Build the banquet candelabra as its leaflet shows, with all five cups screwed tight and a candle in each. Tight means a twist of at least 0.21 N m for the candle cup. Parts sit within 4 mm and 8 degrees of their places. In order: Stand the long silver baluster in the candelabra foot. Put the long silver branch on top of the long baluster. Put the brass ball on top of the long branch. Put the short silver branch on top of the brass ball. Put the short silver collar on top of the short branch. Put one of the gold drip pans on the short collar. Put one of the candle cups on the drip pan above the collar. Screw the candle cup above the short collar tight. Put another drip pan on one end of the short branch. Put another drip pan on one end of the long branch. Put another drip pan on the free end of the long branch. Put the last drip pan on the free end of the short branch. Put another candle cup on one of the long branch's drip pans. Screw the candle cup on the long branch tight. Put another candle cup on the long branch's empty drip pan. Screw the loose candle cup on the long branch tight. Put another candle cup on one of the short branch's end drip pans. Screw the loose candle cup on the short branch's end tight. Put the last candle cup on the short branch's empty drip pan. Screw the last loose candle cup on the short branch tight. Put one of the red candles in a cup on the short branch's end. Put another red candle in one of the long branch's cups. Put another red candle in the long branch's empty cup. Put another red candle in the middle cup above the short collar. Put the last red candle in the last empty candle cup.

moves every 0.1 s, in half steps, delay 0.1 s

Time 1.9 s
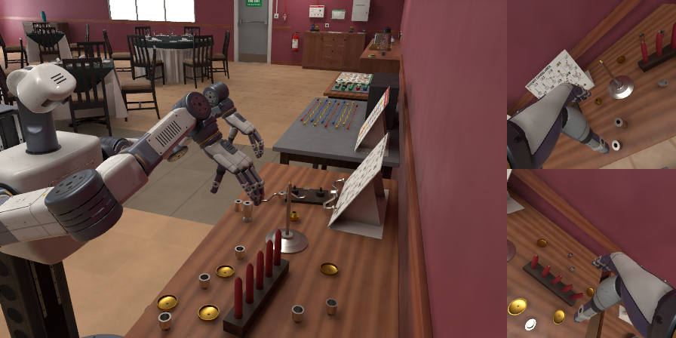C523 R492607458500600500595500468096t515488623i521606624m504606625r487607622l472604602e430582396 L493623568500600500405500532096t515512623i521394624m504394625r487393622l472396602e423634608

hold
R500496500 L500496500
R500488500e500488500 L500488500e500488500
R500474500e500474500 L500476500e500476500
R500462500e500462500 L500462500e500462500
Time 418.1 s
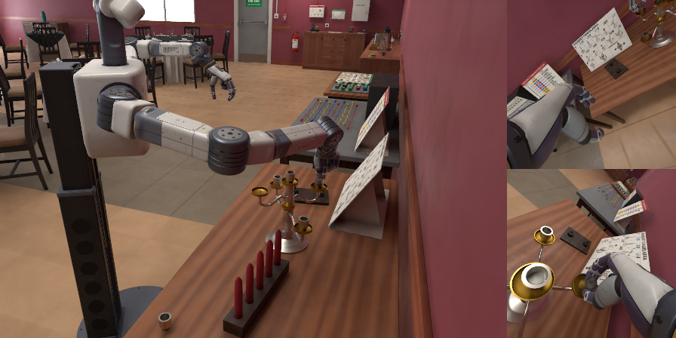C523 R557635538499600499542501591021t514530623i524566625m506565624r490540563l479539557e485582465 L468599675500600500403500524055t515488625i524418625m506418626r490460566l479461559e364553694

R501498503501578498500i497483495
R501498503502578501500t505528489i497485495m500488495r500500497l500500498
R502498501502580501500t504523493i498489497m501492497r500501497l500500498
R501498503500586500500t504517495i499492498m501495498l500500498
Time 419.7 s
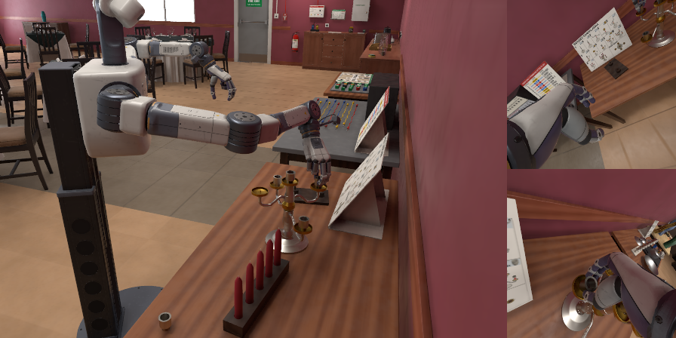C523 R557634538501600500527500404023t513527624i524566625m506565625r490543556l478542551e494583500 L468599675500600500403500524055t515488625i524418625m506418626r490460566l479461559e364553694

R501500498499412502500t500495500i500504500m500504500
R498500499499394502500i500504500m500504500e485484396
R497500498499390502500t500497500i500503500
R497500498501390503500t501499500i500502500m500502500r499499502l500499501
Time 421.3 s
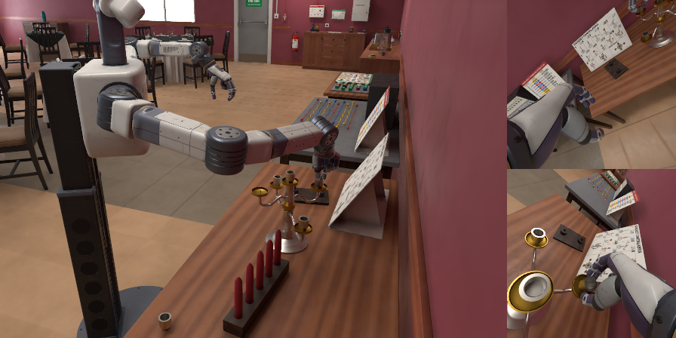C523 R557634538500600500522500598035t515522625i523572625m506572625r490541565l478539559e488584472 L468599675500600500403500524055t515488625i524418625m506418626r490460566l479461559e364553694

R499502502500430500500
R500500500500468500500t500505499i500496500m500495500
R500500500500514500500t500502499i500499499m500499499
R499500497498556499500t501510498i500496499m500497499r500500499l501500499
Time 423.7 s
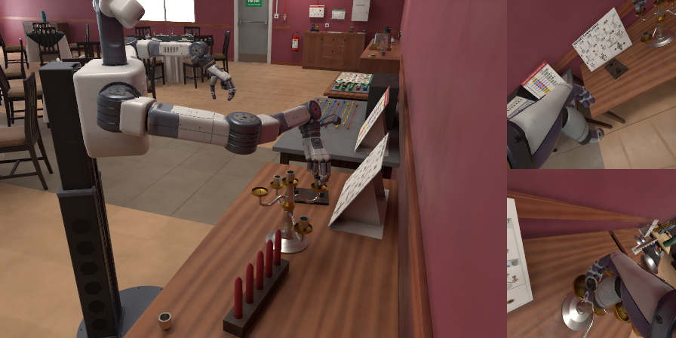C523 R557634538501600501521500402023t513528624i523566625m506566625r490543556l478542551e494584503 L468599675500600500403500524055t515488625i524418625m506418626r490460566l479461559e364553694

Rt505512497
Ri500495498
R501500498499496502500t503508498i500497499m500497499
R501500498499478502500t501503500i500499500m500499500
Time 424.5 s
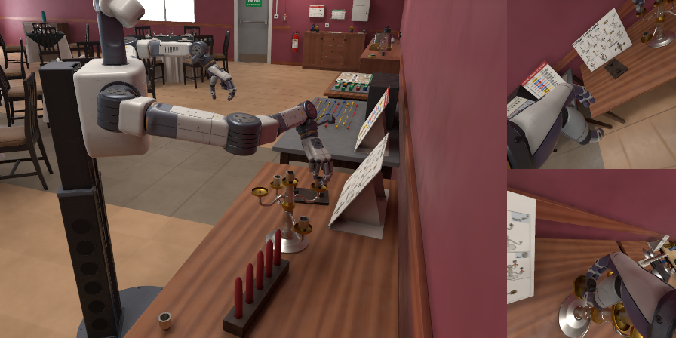C523 R558634539501600500556500417029t514525624i523568625m506568625r490543556l478542551e493582490 L468599675500600500403500524055t515488625i524418625m506418626r490460566l479461559e364553694

R497500498499400502500t500497500i501503500m500503500r500498506l501498505
R498500499499418502500t501499500r500499505l501497505
R498500499500440500500r500500503l500498504
R500500500502468501500r500500502l500499504
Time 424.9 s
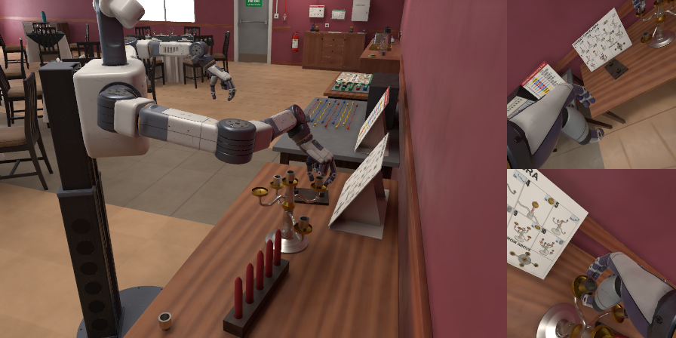C523 R557634538500600499594499467036t515521624i524572625m506572625r490541561l479539556e489581474 L468599675500600500403500524055t515488625i524418625m506418626r490460566l479461559e364553694

Rr500500502l500500502
R500500500500498500500r500500502l501500502
Rt500505500i500496500m500495500r500500503
hold
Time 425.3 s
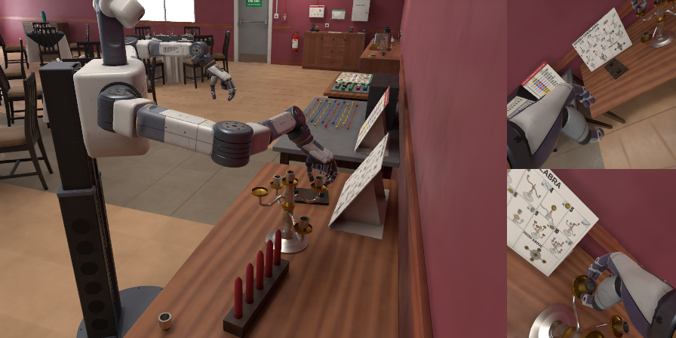C523 R557634538500600500597500476036t515521624i524572625m506572625r490541564l479539559e489581473 L468599675500600500403500524055t515488625i524418625m506418626r490460566l479461559e364553694

Rt500505500i500496500m500495500
Rt500501500i500495500m500495500
Rt500499500m500495500
Ri500495500m500495500
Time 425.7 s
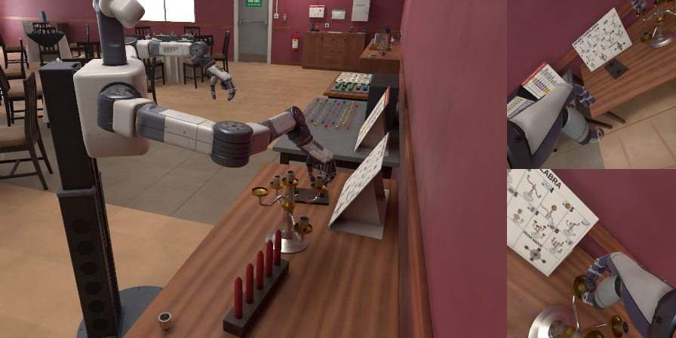C523 R557634538500600500597500476026t515525625i524566625m506565625r490541566l479539560e489581473 L468599675500600500403500524055t515488625i524418625m506418626r490460566l479461559e364553694

R500500500500504500500i500498500m500501500
R499500502502518501500t501513497i499496499m500495498r500500499l500500499e506494513
R499502502502534501500t502523494i498491497m499490496r500500497l500500497
R500500500500554500500t502523493i498489496m499489495
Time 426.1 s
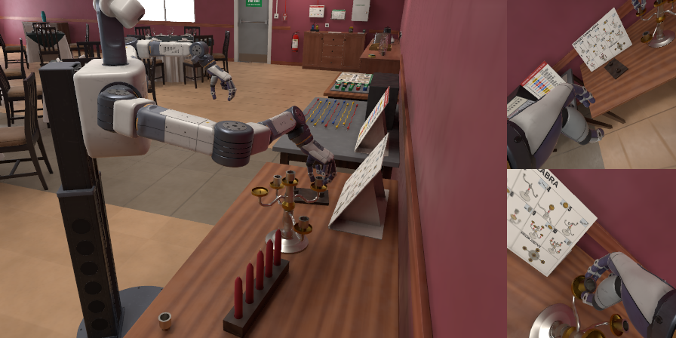C523 R557634538500600500595500468023t515526624i524564625m506564625r491541565l479539559e490580475 L468599675500600500403500524055t515488625i524418625m506418626r490460566l479461559e364553694

R502500501499570502500t503522493i498488496m499488495r500500497l501500497
R502500501499578502500t503522493m500488495r499500497l501501497
R502500501498578499500t504524492e516506578
R500500500498580499500t505527491i498487496m500486495r500500497l500500498
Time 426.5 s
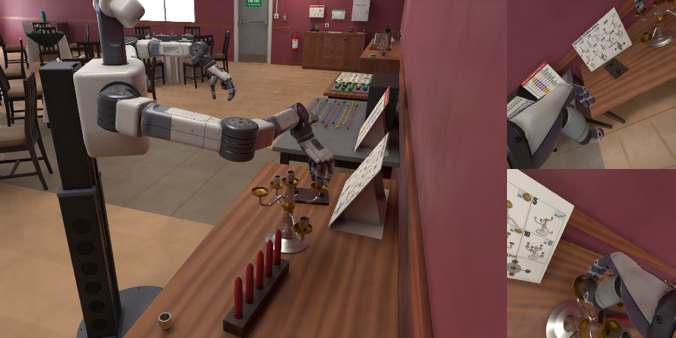C523 R557634538500600501568501427021t513527624i524563625m506563625r490540561l479540555e493582490 L468599675500600500403500524055t515488625i524418625m506418626r490460566l479461559e364553694

R500500500500576500500t507530489i498486495m500485493r500501497l500500498
R500500500499560502500t508531488i498485495m499483493l500500498
R500500500499544502500m499483492r500501498l500501498
R500500500500524500500t510531488r500501498
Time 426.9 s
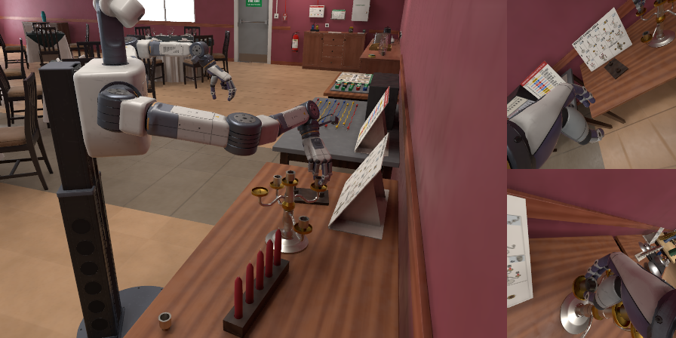C523 R557634538500600500526500403021t511528624i525562625m506564625r490541558l479540553e494584503 L468599675500600500403500524055t515488625i524418625m506418626r490460566l479461559e364553694

hold
hold
Rt508523493i497490497m499487495l500501499
Rt503507499i499497499m500496499l500501500
Rt500499500i500501500m500501500l500500501
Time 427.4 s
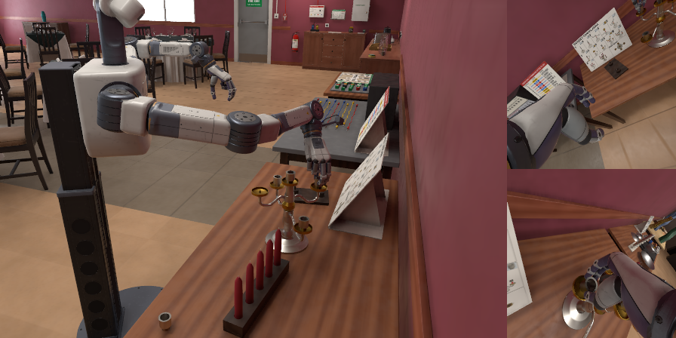C523 R557634538500600500520500402021t510527624i525562625m506564626r490542556l478541551e494584504 L468599675500600500403500524055t515488625i524418625m506418626r490460566l479461559e364553694

Rt500497500i500503500m500503500l500499501
Rt501495500i500506500m500505500r500500501
Rt504494500i500509500m500508499r500498503l501499503
Rt504496500i499507500m500505499r500499506
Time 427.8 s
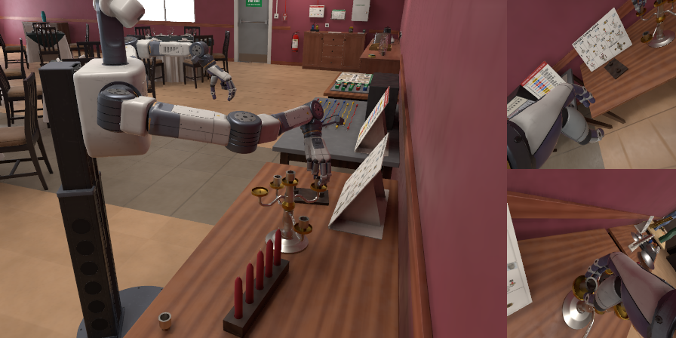C523 R557634538500600500519500402032t511522624i525569625m507570626r490541558l478540553e494584504 L468599675500600500403500524055t515488625i524418625m506418626r490460566l479461559e364553694

Rt503499500
R500500500500496500500t502501500i499500500r500500503l500500502
R500500500500480500500r500500502e501490477
R500500500500460500500r500500502l500500502
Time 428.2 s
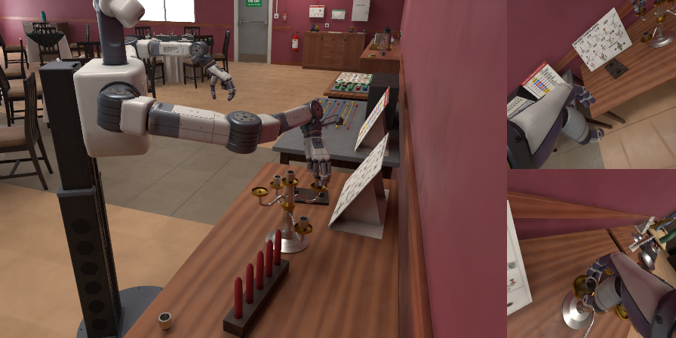C523 R557635538500600500525500403036t514521624i524572625m507573625r490541563l478540556e494583502 L468599675500600500403500524055t515488625i524418625m506418626r490460566l479461559e364553694

R499498497500438500500r500500502
R499500497500420500500r500500502l500500502
R499500497500414500500r500500502
R498500499500416500500e481492416
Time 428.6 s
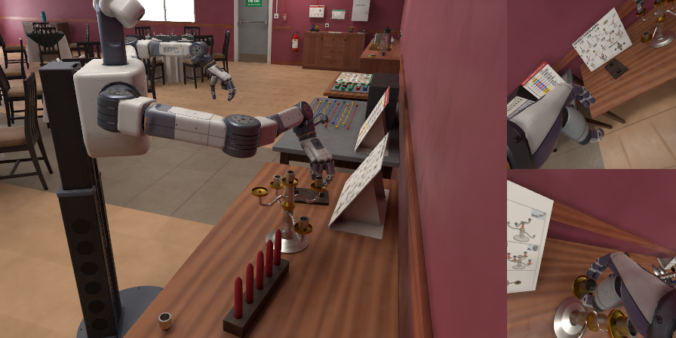C523 R557634538500600500571500429036t514521624i524572625m507573625r490541565l478540558e493582487 L468599675500600500403500524055t515488625i524418625m506418626r490460566l479461559e364553694

R497500501500432500500l500500501
R500500500500450500500
R502500501503474499500
Rl501499501
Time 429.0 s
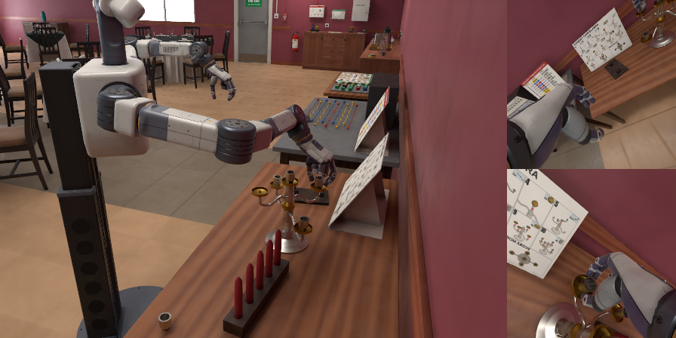C523 R557634538500600500592500460036t514521624i524572625m507573625r490541566l478540559e490581477 L468599675500600500403500524055t515488625i524418625m506418626r490460566l479461559e364553694

R500500500500500500500
Rt501504500i500496500m500496500
hold
Rt500504500i500496500m500496500
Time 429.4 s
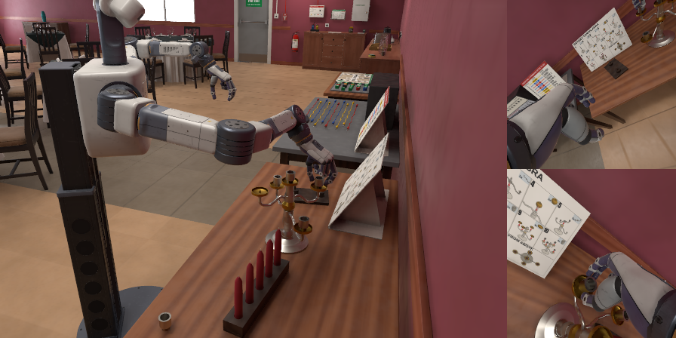C523 R557634538500600500592500460030t515524624i524569625m507570625r490541566l479539560e490581477 L468599675500600500403500524055t515488625i524418625m506418626r490460566l479461559e364553694

Rt500503500i500496500m500496500
Rt500499500i500496500m500496500
Rt500498500i500496500m500496500
R500500500500504500500i500501500m500496500
